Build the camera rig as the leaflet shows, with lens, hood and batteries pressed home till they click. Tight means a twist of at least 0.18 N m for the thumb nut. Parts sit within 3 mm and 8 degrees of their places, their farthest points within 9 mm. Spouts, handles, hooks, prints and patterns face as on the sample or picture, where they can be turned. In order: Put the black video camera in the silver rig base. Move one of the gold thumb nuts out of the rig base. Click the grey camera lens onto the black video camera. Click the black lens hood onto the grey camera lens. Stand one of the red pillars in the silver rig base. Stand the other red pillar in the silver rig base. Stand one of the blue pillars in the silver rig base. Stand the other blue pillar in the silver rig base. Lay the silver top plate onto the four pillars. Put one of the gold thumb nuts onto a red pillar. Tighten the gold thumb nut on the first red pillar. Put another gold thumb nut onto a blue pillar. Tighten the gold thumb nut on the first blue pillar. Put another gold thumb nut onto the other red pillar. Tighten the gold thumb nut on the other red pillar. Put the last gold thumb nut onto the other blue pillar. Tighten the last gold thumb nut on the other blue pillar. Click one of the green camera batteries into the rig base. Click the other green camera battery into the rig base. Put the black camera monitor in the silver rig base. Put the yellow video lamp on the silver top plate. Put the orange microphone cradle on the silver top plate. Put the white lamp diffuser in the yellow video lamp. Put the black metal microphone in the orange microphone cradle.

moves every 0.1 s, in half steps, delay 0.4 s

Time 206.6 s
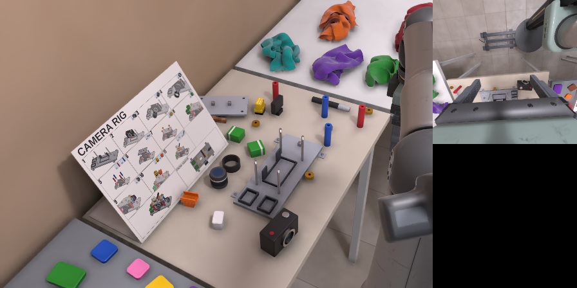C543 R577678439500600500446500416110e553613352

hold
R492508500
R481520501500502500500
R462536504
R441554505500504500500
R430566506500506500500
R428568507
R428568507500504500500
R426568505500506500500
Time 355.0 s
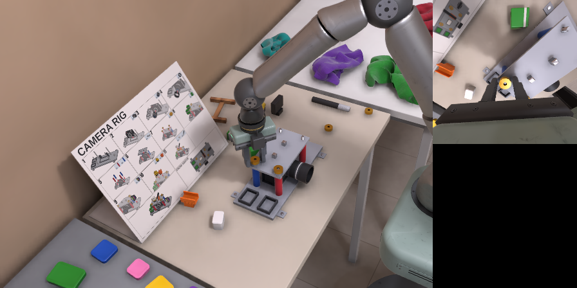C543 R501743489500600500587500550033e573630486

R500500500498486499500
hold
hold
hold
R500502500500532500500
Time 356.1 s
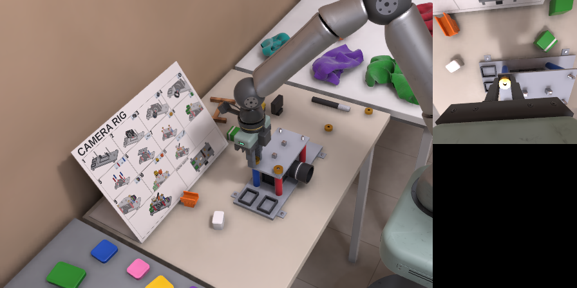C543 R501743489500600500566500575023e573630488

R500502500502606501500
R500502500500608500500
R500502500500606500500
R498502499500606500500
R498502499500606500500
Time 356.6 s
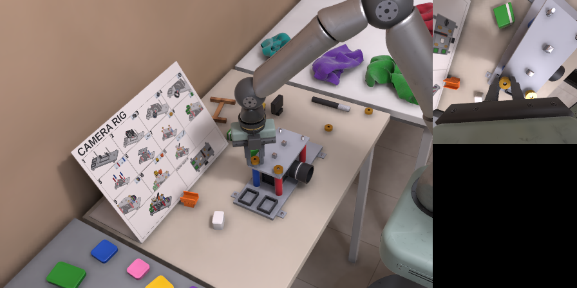C543 R501743489500600500599500485023e572628480

R498502499500606500500
R498502499500606500500e488500468
R498502499500606500500
R498502499500606500500
R498502499500606500500
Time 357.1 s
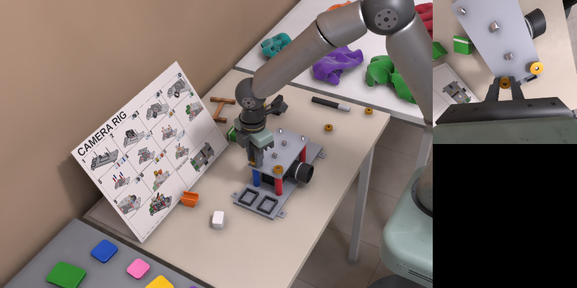C543 R501743489500600500538500408023e570627472

R498502499500606500500
R498502499500606500500
R498502499500606500500
R498502499500606500500
R500502500500606500500
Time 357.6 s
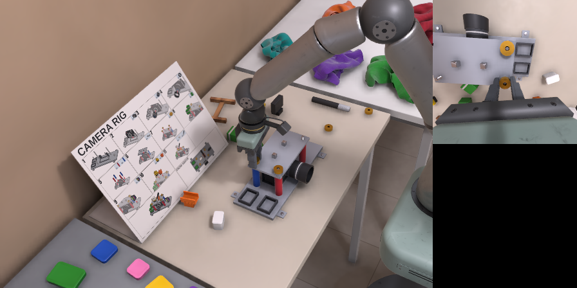C543 R501743489500600500441500419023e567628465

R499502502500606500500
R499502502500606500500
R500502500500606500500
R500502500500608500500
R500502500500606500500
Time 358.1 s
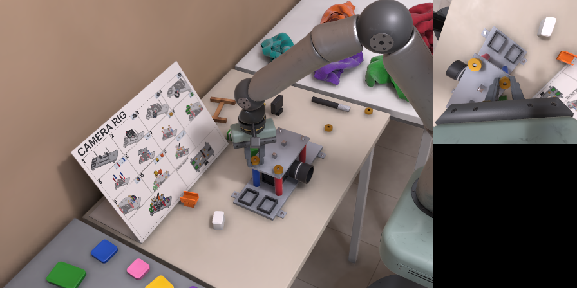C543 R501743489500600500400500507023e565629458

R500502500500606500500
R500502500501606498500
R500502500501604498500
R500502500500592500500
R500502500500576500510e488514470
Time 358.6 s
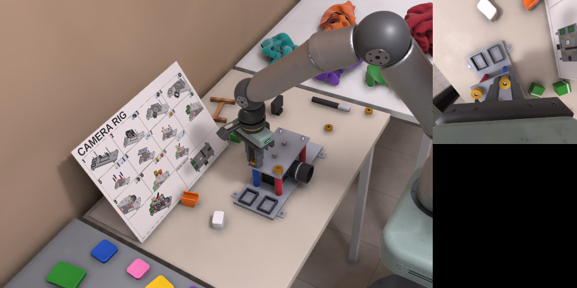C543 R501743489500600500454500589023e562631450

R500502500500544500500
hold
hold
hold
hold
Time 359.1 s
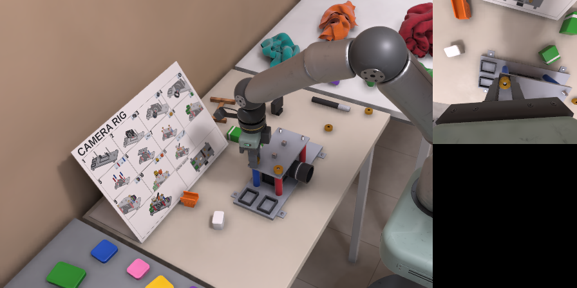C543 R501743489500600499536500593033e559634442

hold
R500500500500468500500
R500500500500434500500
R499498502500414500500
R500500500500400500500
R500500500500394500500
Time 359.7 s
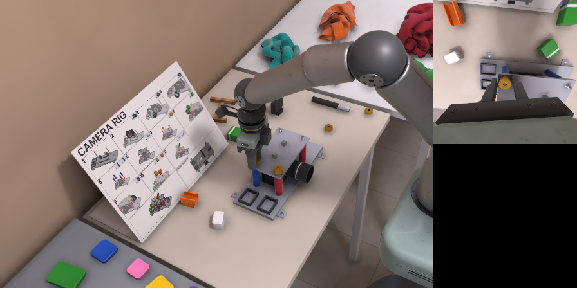C543 R501743489500600499535500594033e559633443

R500500500500394500500
R500500500500394500500
R500500500500394500500
R500500500500394500500
R500500500500394500500
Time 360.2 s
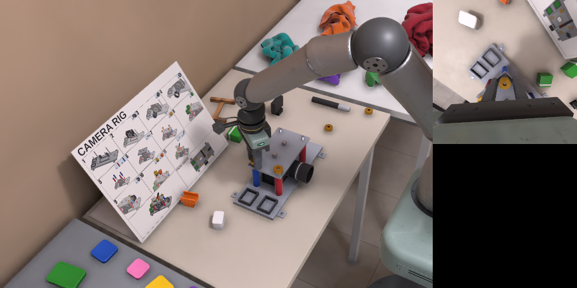C543 R501743489500600500448500586033e562630451

R502500501500394500500
R502500501500394500500
R500500500498394499500
R500500500498394499500
R500500500500394500500
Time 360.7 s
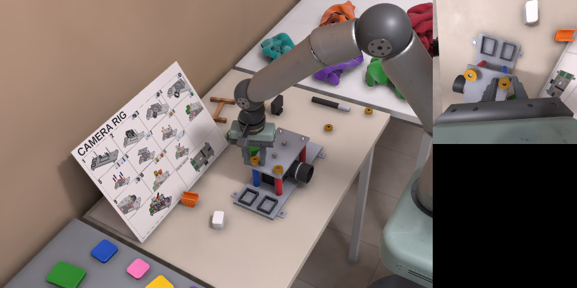C543 R501743489500600501400500501033e566628459

R500500500500394500500
R500500500500394500500
R500500500500394500500
R500500500500394500500
R500500500500394500500
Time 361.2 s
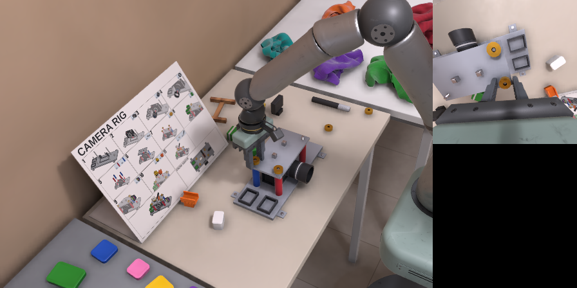C543 R501743489500600500447500415033e568628467

R500500500500394500500
R500500500500394500500
R500500500500394500500
R500500500500394500500
R500500500500394500500
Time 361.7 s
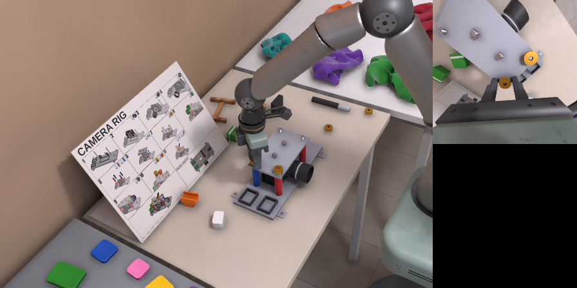C543 R501743489500600500545500410033e570628474

R500500500500394500500e504504522
R500500500500394500500
R500502500500394500500
R500500500500394500500
R500500500500398500500
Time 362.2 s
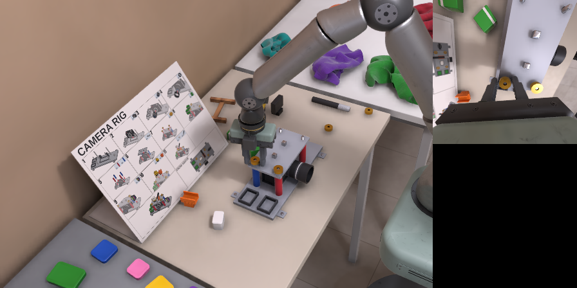C543 R501743489500600500600500491033e572629482

R500500500500408500500
R500500500498424499467
R500500500498456499500
hold
hold
